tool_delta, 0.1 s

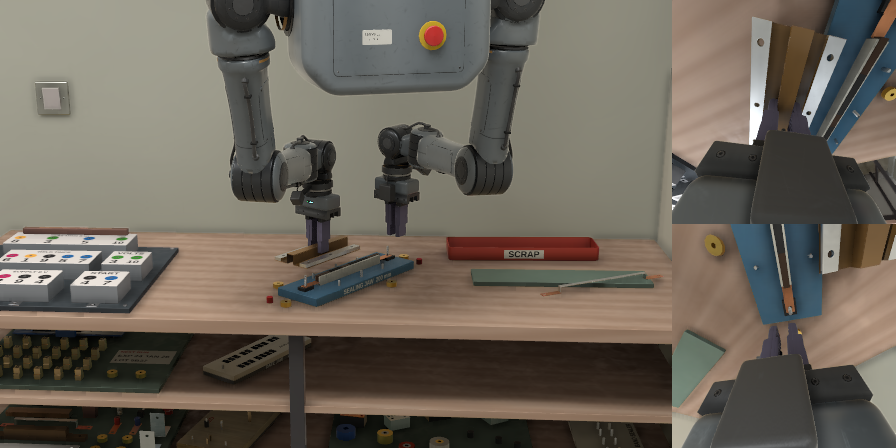R 134 622 2193, 0 100 0, -76 0 65, 14. L -45 645 2145, 0 100 0, 76 0 -65, 19. Base. Camera 713, 0 27 96, 100 1 0

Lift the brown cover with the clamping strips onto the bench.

R500500500 L500475514500500500481 B500500500
